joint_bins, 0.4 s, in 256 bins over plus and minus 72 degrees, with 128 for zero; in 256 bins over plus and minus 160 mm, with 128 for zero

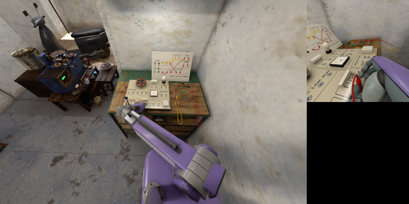R joints -51 74 64 -57 -87 169, 539 297 926, 75 0 -67, 0 -100 0, 5, tips 18 31 104, 18 64 105, 6 36 87, -9 32 78, -18 32 71. Torso joints 697. Base. Head 2 55. Camera 28 175 1666, 58 2 -82, 4 -100 0

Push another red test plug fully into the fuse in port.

128 128 128 128 128 128 0 128 132 128 129 125 128 128 128 128 128 128 128 128 128 128 128 128 128 128 128 128
